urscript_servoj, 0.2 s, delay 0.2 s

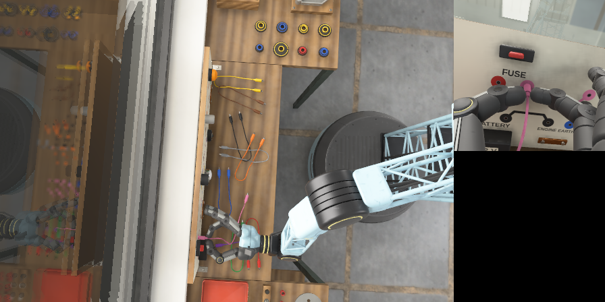R joints -15 88 20 88 19 -93 62, 846 300 176, 100 -8 1, -8 -99 13, 5, tips 0 -17 158, 30 94 176, 0 11 161, -30 95 176. Torso joints 802. Base. Camera 793 119 1467, 0 -9 -100, -100 -3 1
servoj([-0.2682, 1.5306, 0.3568, 1.5370, 0.3380, -1.6312, 1.0788])
rq_move(247)
set_thumb([0.000, -0.017, 0.158])
set_index([0.030, 0.094, 0.176])
set_middle([0.000, 0.011, 0.161])
set_ring([-0.030, 0.095, 0.176])
set_torso([0.802])
set_base([0.000, 0.000, 0.0000])

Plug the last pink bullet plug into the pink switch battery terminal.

servoj([-0.2056, 1.4104, 0.4526, 1.6746, 0.4665, -1.4412, 0.9924])
rq_move(214)
set_thumb([0.000, -0.026, 0.158])
set_index([0.030, 0.117, 0.163])
set_middle([0.000, 0.022, 0.160])
set_ring([-0.030, 0.117, 0.163])
set_base([0.000, 0.000, 0.0003])
